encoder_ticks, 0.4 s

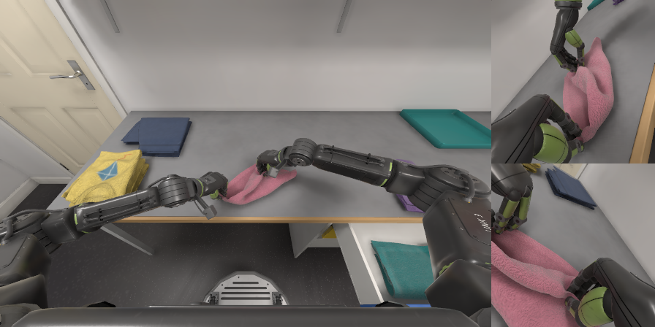R joints 70 41 -86 103 57 -49 27, 500 -76 834, 2 2 -100, 74 68 3, 1, tips 16 44 121, 19 62 125, 3 60 125, -12 54 121, -28 56 109. L joints 46 50 -72 125 29 -54 42, 415 87 820, 13 -9 -99, -78 60 -16, 3, tips 14 -33 125, 22 -50 126, 7 -51 126, -13 -48 122, -28 -49 109. Torso joints 388. Base. Head 0 49. Camera 99 0 1354, 66 0 -75, 0 -100 0
2841,2513,1073,3222,2694,1492,2351,1,16,44,121,19,62,125,3,60,125,-12,54,121,-28,56,109,2576,2617,1228,3474,2382,1430,2526,3,14,-33,125,22,-50,126,7,-51,126,-13,-48,122,-28,-49,109,388,0,0,2048,2048,2602

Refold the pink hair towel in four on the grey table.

2852,2534,1091,3263,2683,1461,2395,0,21,77,101,20,36,114,5,46,119,-12,53,121,-28,56,109,2594,2612,1241,3503,2398,1365,2552,0,21,-80,98,18,-24,112,5,-38,118,-13,-47,122,-28,-50,109,387,0,0,2048,2048,2602
